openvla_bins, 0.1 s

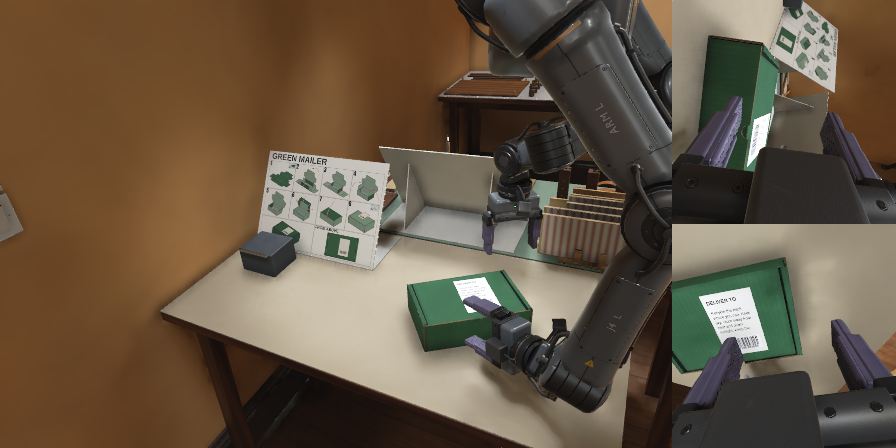R 387 45 1088, 11 88 47, 99 -13 2, 90. L 271 194 967, -47 -23 85, -12 -94 -32, 80. Base. Camera 1565, -11 -87 -48

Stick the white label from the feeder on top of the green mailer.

129 127 128 128 128 128 244 128 128 127 128 128 128 218 128 128 128
